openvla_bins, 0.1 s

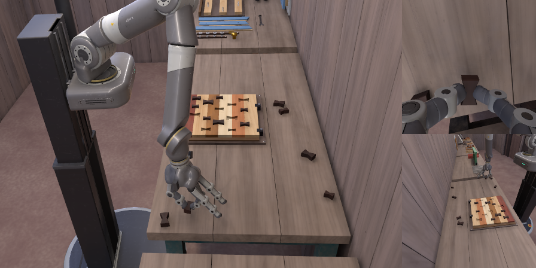R -43 232 1395, 13 80 58, 95 7 -31, 7, tips 0 -15 176, 30 112 167, 0 15 178, -30 112 167. Base. Camera 1077, -4 -80 -60

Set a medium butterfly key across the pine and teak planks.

131 113 145 129 141 137 0 128 128 128 128 127 129 128 128 128 128 126 129 128 128 128
